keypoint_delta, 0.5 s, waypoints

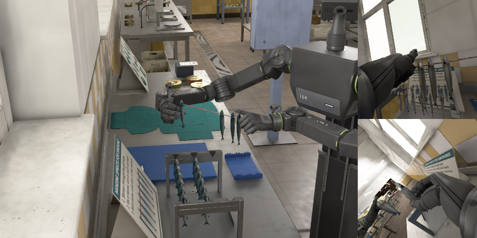R -6 624 1531, 75 -3 -66, -66 0 -75, 13, tips 13 25 104, 20 51 105, 5 50 105, -8 35 47, -18 35 43. L 174 604 1347, -83 54 13, 51 67 54, 0, tips 46 -84 66, 19 -39 47, 4 -37 45, -11 -35 39, -24 -36 41. Base. Camera 890, -1 39 92, 100 2 0

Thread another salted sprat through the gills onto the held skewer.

R566497442491500491508500511t501511497i499494498m500495498r500499501l500500500 L501501500499499501499499501t500500500i500498500m500498499r500498501l500500500 B500499500
